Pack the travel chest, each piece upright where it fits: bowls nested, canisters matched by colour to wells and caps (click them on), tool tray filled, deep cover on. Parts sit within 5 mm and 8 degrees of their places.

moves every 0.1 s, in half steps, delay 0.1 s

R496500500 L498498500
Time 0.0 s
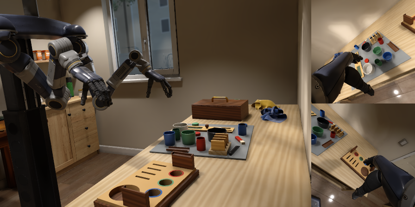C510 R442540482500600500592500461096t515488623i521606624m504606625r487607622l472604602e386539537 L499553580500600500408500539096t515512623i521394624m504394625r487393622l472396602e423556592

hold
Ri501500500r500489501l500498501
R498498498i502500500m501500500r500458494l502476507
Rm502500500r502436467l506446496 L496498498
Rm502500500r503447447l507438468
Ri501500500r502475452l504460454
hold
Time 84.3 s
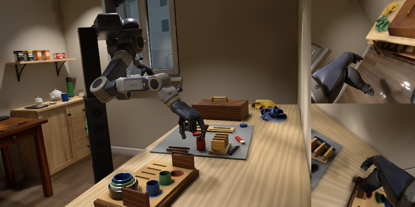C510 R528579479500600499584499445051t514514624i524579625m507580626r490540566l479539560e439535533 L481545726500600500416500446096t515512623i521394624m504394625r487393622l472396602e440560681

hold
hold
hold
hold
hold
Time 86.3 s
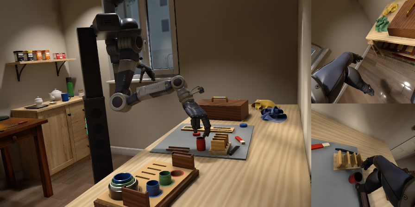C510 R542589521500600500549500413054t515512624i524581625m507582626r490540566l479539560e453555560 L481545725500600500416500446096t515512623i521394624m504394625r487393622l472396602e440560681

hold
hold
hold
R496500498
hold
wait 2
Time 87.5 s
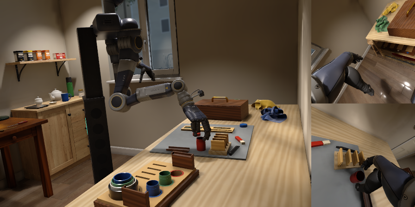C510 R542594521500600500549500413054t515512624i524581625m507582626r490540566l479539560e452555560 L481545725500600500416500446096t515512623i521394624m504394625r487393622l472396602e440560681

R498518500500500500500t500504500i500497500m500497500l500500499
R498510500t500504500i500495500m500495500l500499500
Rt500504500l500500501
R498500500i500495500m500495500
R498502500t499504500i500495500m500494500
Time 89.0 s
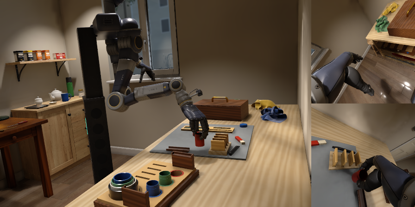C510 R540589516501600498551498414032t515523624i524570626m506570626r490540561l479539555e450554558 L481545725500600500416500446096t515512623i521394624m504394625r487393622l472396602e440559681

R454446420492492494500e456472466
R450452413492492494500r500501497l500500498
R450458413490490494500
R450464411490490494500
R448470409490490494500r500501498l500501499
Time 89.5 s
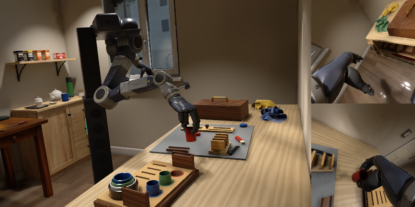C510 R527576493506599491558489419032t515523624i525569626m506570626r490541558l479539553e439546549 L481545725500600500416500446096t515512623i521394624m504394625r487393622l472396602e440560681

R448476409490490494500
R446484409492492494500
R448494409492492492500r499501499l500501499
R450508413492494494500
R459528432494496496500
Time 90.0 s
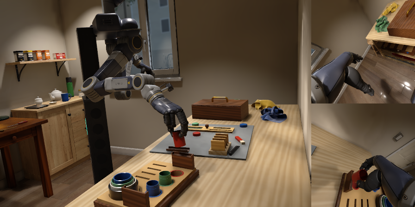C510 R513572467513598484564479426032t515523624i525569626m506570626r490542556l478541551e427534541 L481545725500600500416500446096t515512623i521394624m504394625r487393622l472396602e440560681

R474546455496496496500
R487560477
R494564494
R500552502
R500534504
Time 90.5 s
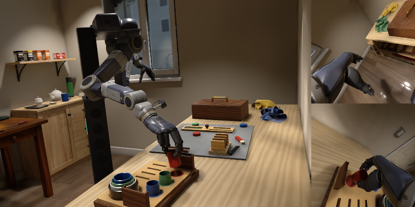C510 R508586458516597482565476428032t515523624i525569626m506570626r490542556l478541551e427532539 L481545725500600500416500446096t515512623i521394624m504394625r487393622l472396602e440560681

R500516504
R498504502
hold
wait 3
R502496502
hold
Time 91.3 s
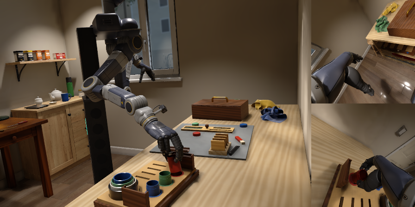C510 R508590458516597482565476427032t515523624i525569626m506570626r490542556l478541551e428533540 L481545725500600500416500446096t515512623i521394624m504394625r487393622l472396602e440560681

hold
Ri498489497r500501500l500501500
hold
hold
R498504502498500498500
R498508502
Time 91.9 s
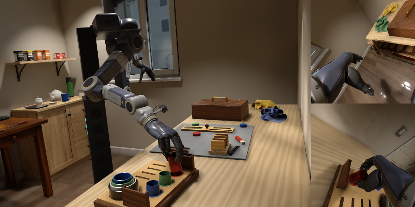C510 R509589458516597482565476428032t515523624i524569626m506569626r490543556l478542551e428533539 L481545725500600500416500446096t515512623i521394624m504394625r487393622l472396602e440560681

R496508502500500498500
R498508502
R498506502
R498506504
R500506502506500504500
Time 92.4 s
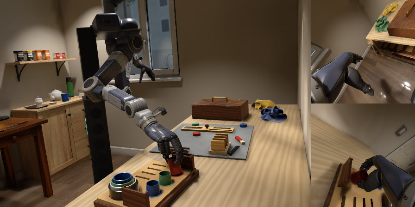C510 R508592458517597482564475428032t515523624i524569626m506569626r490543556l478542551e428534540 L481545725500600500416500446096t515512623i521394624m504394625r487393622l472396602e440560681

R504504496511500511500
R506504492515498515500
R506504492517500515500
R506504492515500515500
R504506494509500510500
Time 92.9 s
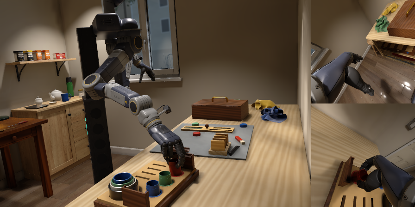C510 R509594457506600494566492426032t515523624i524569626m506569626r490543556l478542551e432530533 L481545725500600500416500446096t515512623i521394624m504394625r487393622l472396602e440560681

R502508496508500506500
R502508498506500504500
R500508500
R500510502
R498510502
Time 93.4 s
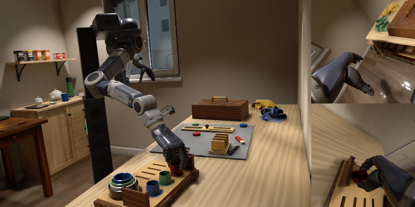C510 R510597456501600500567499426032t515523624i524569626m506569626r490543556l478542551e436528527 L481545725500600500416500446096t515512623i521394624m504394625r487393622l472396602e440560681

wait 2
Rt501517496i498491498m500491497
hold
Rt501514497i498493498m500493497
Rt500505499i500497499m500498499
Rt500499500i501501500m500501500
Rt500498500i501502500m500502500
Rt500497500i500503500m500503500
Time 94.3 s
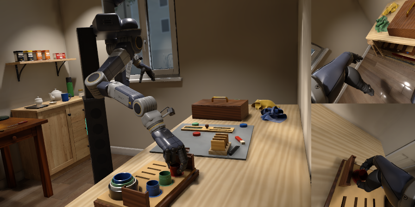C510 R510598456501600500567499426034t515521624i524570625m506570625r490543556l478542551e436528527 L481545725500600500416500446096t515512623i521394624m504394625r487393622l472396602e440560681

Rt500496500i500504500m500504500
R500500502t500493500i499508500m500508500r500500503l501498503
Rt500495500r500499504l500499503
Ri499504500r500498507l500499504
Ri500501500
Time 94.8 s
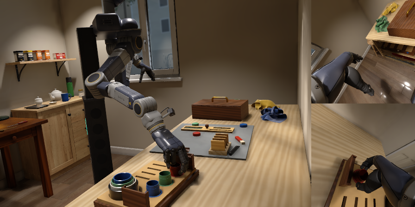C510 R510598457501600500567499426049t515515624i524578626m506578626r490542558l478541553e436528528 L481545725500600500416500446096t515512623i521394624m504394625r487393622l472396602e440560681

R498494500r500500504l501498504
R498480500r500500502
R500462502r500500502l501499503e494502506
R500442502e494504510
R500430508t500498500i500502500m500502500e492502508
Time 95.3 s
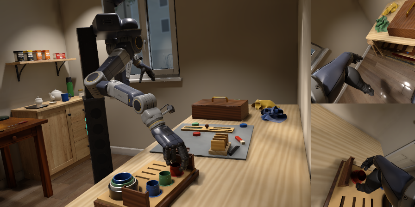C510 R510594456501600500567499426051t515514624i524579626m506580626r490541564l478539558e435528528 L481545725500600500416500446096t515512623i521394624m504394625r487393622l472396602e440560681

R505434526500498500500r500499501l500500501e487506513
R510448549500496500500i500502500e491522528
R516460575500494500500e490528538
R523470595500492500500
R525480605500490500500
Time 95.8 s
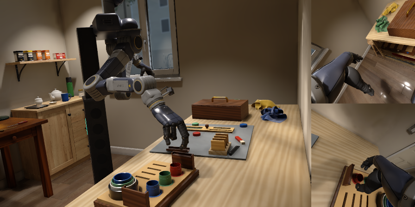C510 R512578467501600499569498427054t515512624i524581626m506582626r490540566l478539560e432532534 L481545725500600500416500446096t515512623i521394624m504394625r487393622l472396602e440560681

R525486607502488500500
R525492607502488502500
R525496607502488502500
R527498607502486500500
R527498605502484500500
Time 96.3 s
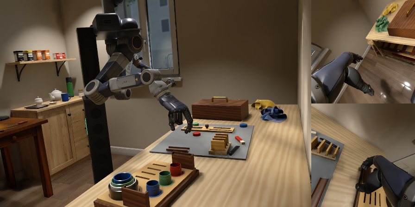C510 R519575496501600499576499435054t515512624i524581626m506582626r490540566l478539560e429538546 L481545725500600500416500446096t515512623i521394624m504394625r487393622l472396602e440560681

R525500605502484500500
R525502607502486500500
R525504607500486500500
R525506605500484500500e504506510
R523508605502484502500e508506500
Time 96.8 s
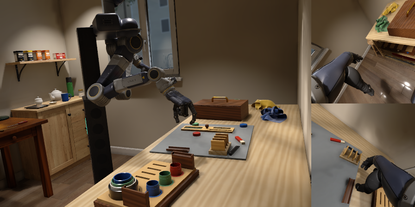C510 R527575526501600499584498446054t515512624i524581626m506582626r490540566l478539560e430543555 L481545725500600500416500446096t515512623i521394624m504394625r487393622l472396602e440560681

R523508605502484502500e516510499
R525510603502484500500e522514499
R525510603500484500500e528518499
R525512605500484500500e536522500
R525514605502484500500e544524502
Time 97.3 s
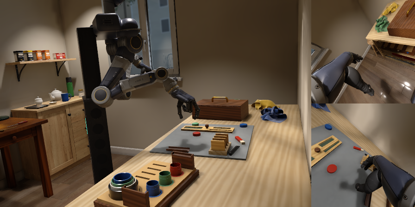C510 R534577555500600499591499460054t515512624i524581626m506582626r490540566l478539560e434546555 L481545725500600500416500446096t515512623i521394624m504394625r487393622l472396602e440560681

R523516603502486500500e548526508
R523516603500486500500e551526517
R525518603500486500500e555526523
R523522603500488500500
R523524601500488500500
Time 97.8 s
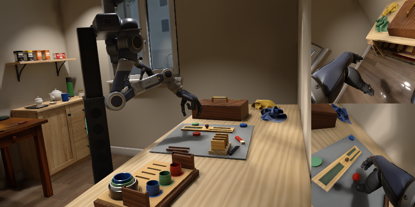C510 R542582584500600499596499473054t515512624i524581626m506582626r490540566l478539560e448553558 L481545725500600500416500446096t515512623i521394624m504394625r487393622l472396602e440560681

R523526599502488500500
R521532599502490500500
R521538595500492500500
R518542577500492500500
R513542559502494500500
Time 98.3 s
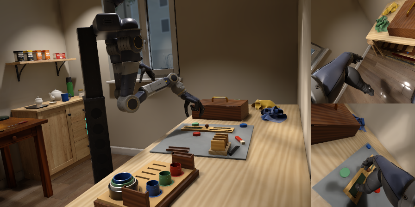C510 R549591612500600499598500482054t515512624i524581626m506582626r490540566l478539560e462559570 L481545725500600500416500446096t515512623i521394624m504394625r487393622l472396602e440560681

R506536532502496500500
R501526514
R498514504
hold
hold
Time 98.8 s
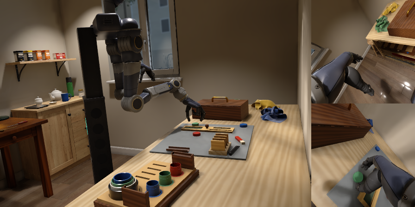C510 R551599621500600500599500486054t515512624i524581626m506582626r490540566l478539560e465559574 L481545725500600500416500446096t515512623i521394624m504394625r487393622l472396602e440560681

hold
hold
hold
R498500496
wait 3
R498510498500498498500
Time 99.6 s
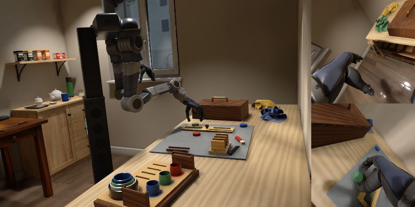C510 R551600621500600500599500486054t515512624i524581626m506582626r490540566l478539560e465559573 L481545725500600500416500446096t515512623i521394624m504394625r487393622l472396602e440560681

R498520498t500504500i500496500m500496500
R498520498t500509499m500496499r500500499l501500499
R500516498t500504500i500497500m500497500r500501500l501500500
R500512498t500504500i500495500m500495500
R498506500t500503501i500495500r500500501
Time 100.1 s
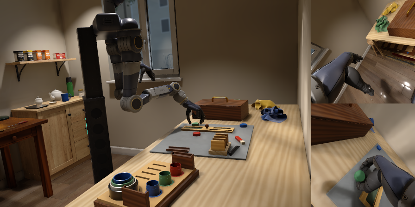C510 R551604621500600500599500487045t515518624i524578626m506578625r490540566l479539559e465559572 L481545725500600500416500446096t515512623i521394624m504394625r487393622l472396602e440560681

R498502500i500495500m500495500
Rt500504500i500494500m500495500
Rt500505500i500494500m500495500
Rt500500499i500499500m500495500
Rt501509498i499496499m500497499r500500499
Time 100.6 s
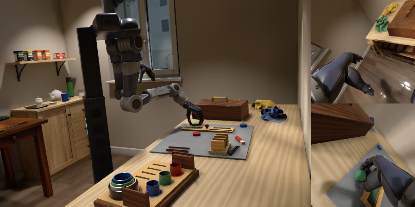C510 R551605621500600500599500487036t515520625i524572626m506572626r490540566l479539560e464559572 L481545725500600500416500446096t515512623i521394624m504394625r487393622l472396602e440560681

Rt502523494i498490497m500491496r500500497l500500498
R498498498t503535488i498483495m500486494l500500497
R496484494t503536488i498482495m500484494r500500497
R495468484i498482495r500500497l501500497
R488458459500502498500r500500497
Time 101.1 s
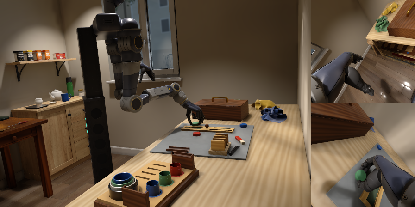C510 R550604620500600500599500487033t515523624i524571625m506570625r490540564l479539557e464559572 L481545725500600500416500446096t515512623i521394624m504394625r487393622l472396602e440560681

R479454431500504498500m499484494r500500497l501501498
R474456413500506498500t503535487r500500497l500500498
R471462404498506498500
R469468400498508498500r500501497l500500498e447474441
R471472398500508496500
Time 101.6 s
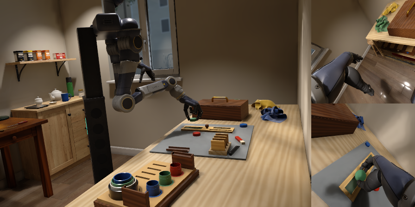C510 R545592601502600499598498483032t515523624i524571625m506570625r490540559l479539554e454556561 L481545725500600500416500446096t515512623i521394624m504394625r487393622l472396602e440560681

R471474400500508496500
R469476398498508496500r500501499l500501499
R469480398498510496500
R469482398498510496500e440448465
R469482398498510496500t503534487r499501499l500501499e442444467
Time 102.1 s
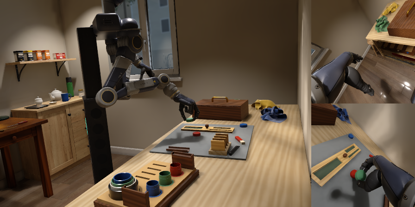C510 R537585573506600499597494475032t515523624i524571625m506570625r490541557l479540552e437544548 L481545725500600500416500446096t515512623i521394624m504394625r487393622l472396602e440559681

R469484398498510496500e443440475
R469486396498510496500e447438479
R469486396498512496500e453438480
R469488398498512496500e458448494
R469488396498512496500e461466516
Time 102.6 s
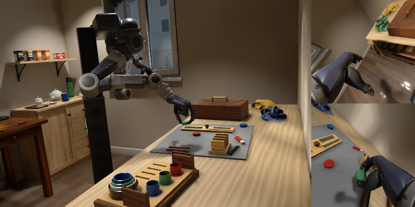C510 R529581544510599496593490465032t515523624i524571625m506570625r490542556l478541551e422528541 L481545725500600500416500446096t515512623i521394624m504394625r487393622l472396602e440559681

R469490396498510496500e467482526
R469492398496510496500e477492525
R469492398496512496500e485498521
R467494396498512496500e493504518
R469494396498510496500e499510512
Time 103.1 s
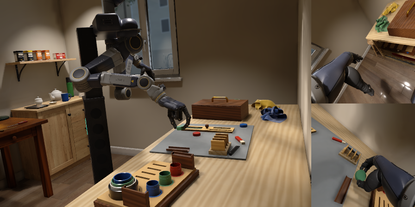C510 R520578515513599493589486456032t515523624i524571625m506570625r490542556l478541551e414522545 L481545725500600500416500446096t515512623i521394624m504394625r487393622l472396602e440560681

R469496398498510496500e507520510
R469498398496510496500e516528509
R469498398496510496500e526538505
R471502398498508496500e528530493
R471504398498508498500e531520479
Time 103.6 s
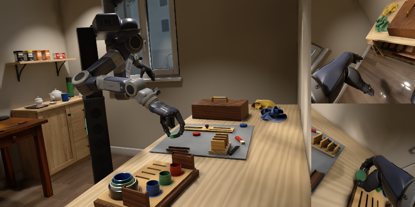C510 R511577486516598490583481448032t515523624i524571625m506570625r490542556l478541551e417528548 L481545725500600500416500446096t515512623i521394624m504394625r487393622l472396602e440560681

R469506398496508498500e531514474
R469512400496508498500e530504465
R469516400496508498500
R471520404496506498500
R476528419498506498500
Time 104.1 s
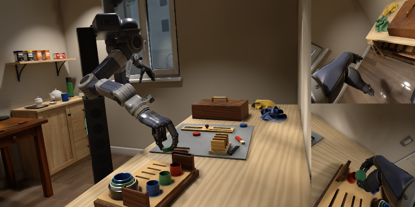C510 R503580458518598488579478442032t515523624i524571625m506570625r490542556l478541551e426530538 L481545725500600500416500446096t515512623i521394624m504394625r487393622l472396602e440559681

R481534439
R488532463496502500500
R495524486496502500500
R498512498
R498502500
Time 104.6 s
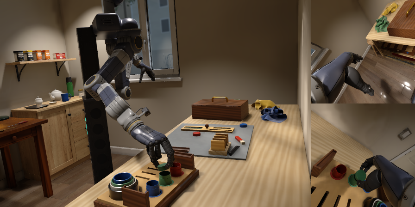C510 R499588443519597486577477440032t515523624i524571625m506570625r490542556l478541551e434531532 L481545725500600500416500446096t515512623i521394624m504394625r487393622l472396602e440559681

hold
hold
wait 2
R500498504
R500498506
hold
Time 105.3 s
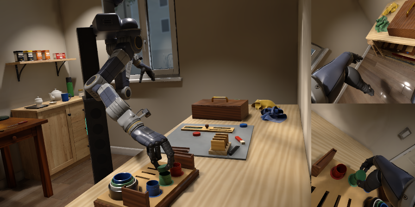C510 R499589443518597485576476440032t515523624i524571625m506570625r490542556l478541551e434531532 L481545725500600500416500446096t515512623i521394624m504394625r487393622l472396602e440559681

hold
Ri497481494r500501499
R498498500502500500500
R496498500
R494498502502500502500
R496502502
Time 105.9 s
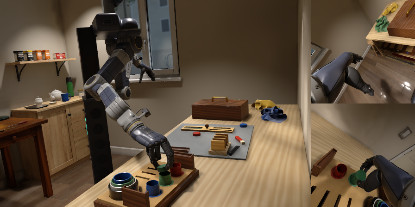C510 R499589443518597486577477440032t515523624i524571625m505570625r490543556l478542551e434531532 L481545725500600500416500446096t515512623i521394624m504394625r487393622l472396602e440559681

R498506502502500500500
R500508502
R500506500
R504504498
R506502496502500504500
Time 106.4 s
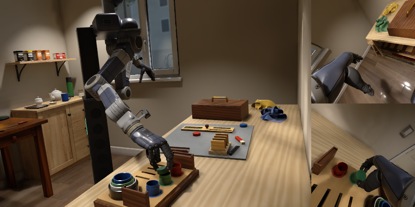C510 R498591443518598488577479439032t515523624i524571625m505570625r490543556l478541551e435531531 L481545725500600500416500446096t515512623i521394624m504394625r487393622l472396602e440559681

R506502494506500508500
R506502494509500512500
R506502496513500517500
R504502498513500519500
R502502500509500514500
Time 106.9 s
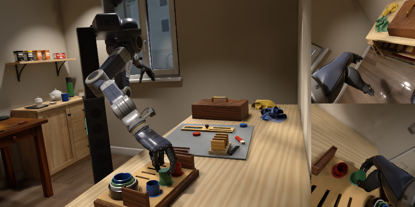C510 R500592442507600496578492438032t515523624i524571625m505570625r490543556l478542551e438526525 L481545725500600500416500446096t515512623i521394624m504394625r487393622l472396602e440559681

R500502502508500508500e515494487
R498504502504500504500
R498508502502500502500e510510500
R498508502e510510502
Re504506502
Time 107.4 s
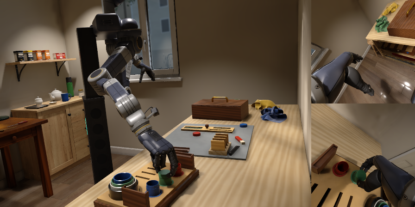C510 R500594442500600501579500438032t515523624i524571625m505570625r490543556l478542551e442524521 L481545725500600500416500446096t515512623i521394624m504394625r487393622l472396602e440560681

hold
hold
hold
R500506502t502534487
R500510502
R498514502
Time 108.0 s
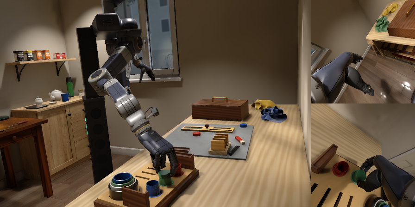C510 R500594442500600501579500438032t515523624i524570625m505570625r490543556l478542551e442525521 L481545725500600500416500446096t515512623i521394624m504394625r487393622l472396602e440560681

R498518502
R498522504
R498524504
R498526502
R500502500t505535488
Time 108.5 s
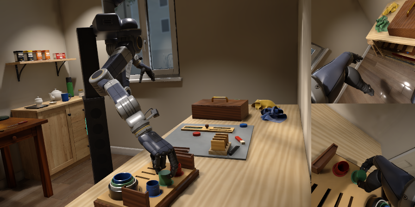C510 R500595442501600500578499438032t514523624i524570625m505570624r490543556l478542551e443526521 L481545726500600500416500446096t515512623i521394624m504394625r487393622l472396602e440560681

Ri498483495
R498504500500500500500
R498502502
hold
hold
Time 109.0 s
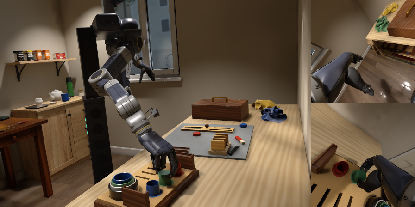C510 R500594442501600501579500438032t515522624i524570625m505569624r490543556l478542551e443525521 L481545725500600500416500446096t515512623i521394624m504394625r487393622l472396602e440560681

R500500500
Rt503535487
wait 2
Rt501524493i499489497m500490497
Rt500506499i500497499m500498499
R498500502t500499500i500501500m500501500
